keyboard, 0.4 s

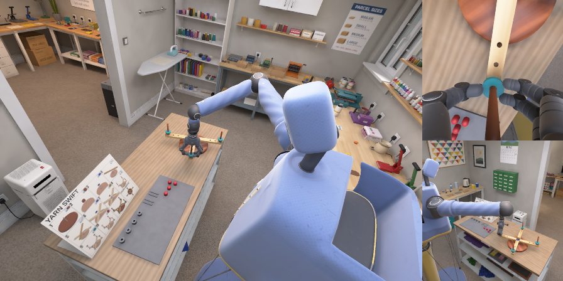R -17 990 974, -1 100 -2, 100 1 4, 31, tips 0 -28 159, 15 27 160, -15 23 160. Base. Camera 1093, 8 65 76, 99 -13 0

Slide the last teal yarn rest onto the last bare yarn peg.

> x4 thumb 0 -2 1 index 0 2 2
